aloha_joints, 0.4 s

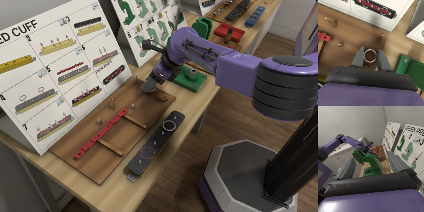R joints 126 39 35 88 61 -73 96, 564 -84 275, 2 100 -7, 98 -3 -22, 94. L joints 110 63 54 116 45 65 49, 547 282 43, 49 3 -87, 7 -100 1, 38. Torso joints 686. Camera 303 858 574, 23 -67 -71, -91 -41 10
[1.926, 1.108, 0.944, 2.018, 0.782, 1.130, 0.859, 0.41, 2.198, 0.680, 0.618, 1.534, 1.070, -1.272, 1.676, 1.00, 0.686]

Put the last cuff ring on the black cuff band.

[2.086, 1.328, 0.913, 2.109, 0.789, 1.297, 0.724, 0.30, 2.198, 0.679, 0.618, 1.534, 1.070, -1.271, 1.676, 1.00, 0.686]
